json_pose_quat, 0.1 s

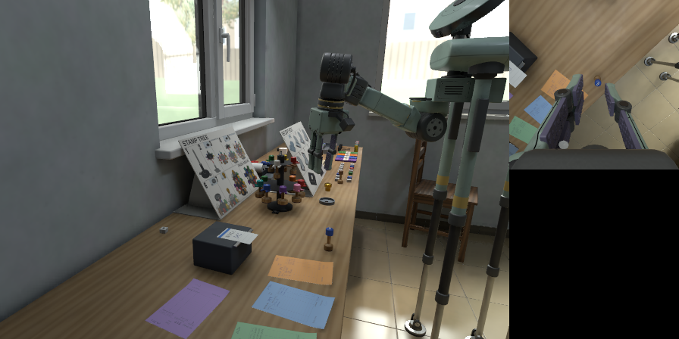R 541 526 239, 9 -10 -99, -72 -69 0, 30. Base. Camera 437 1355 436, 32 -91 -25, -94 -34 0
{"arm": {"position": [0.541, 0.526, 0.239], "rotation": [0.027, 0.918, -0.390, 0.063], "gripper": 0.030}, "base": [0.000, 0.000, 0.000]}

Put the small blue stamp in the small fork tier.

{"arm": {"position": [0.541, 0.526, 0.238], "rotation": [0.027, 0.919, -0.389, 0.062], "gripper": 0.033}}
